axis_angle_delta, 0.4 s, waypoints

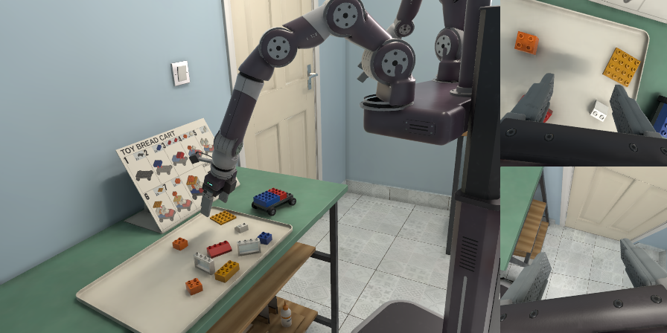R 447 -256 383, 67 14 -73, 53 -78 34, 94. L 416 511 109, 40 5 -91, 28 -96 7, 76. Base. Camera -483 1069 611, 74 -58 -35, -64 -76 -9

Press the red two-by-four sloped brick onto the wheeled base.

right position: 0.0 0.0 0.0; rotation: -0.73 0.00 -0.69 0.1
left position: -9.8 5.8 -2.2; rotation: 0.16 -0.38 -0.91 29.3
base: 0.0 0.0 0.0
